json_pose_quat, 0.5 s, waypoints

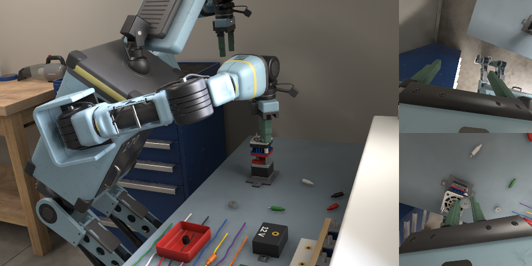R 526 29 146, -1 0 -100, 49 -87 -1, 25. L 308 417 342, 0 0 -100, 0 -100 0, 110. Base. Camera 783 -1174 599, -34 88 -33, 94 33 -9
{"right": {"position": [0.526, 0.029, 0.146], "rotation": [0.002, -0.967, -0.255, 0.005], "gripper": 0.025}, "left": {"position": [0.308, 0.417, 0.342], "rotation": [0.001, -1.000, 0.000, -0.001], "gripper": 0.110}, "base": [0.000, 0.000, 0.000]}

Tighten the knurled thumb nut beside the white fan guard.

{"right": {"position": [0.525, 0.030, 0.145], "rotation": [-0.002, -0.944, 0.329, 0.001], "gripper": 0.019}, "left": {"position": [0.309, 0.417, 0.342]}}
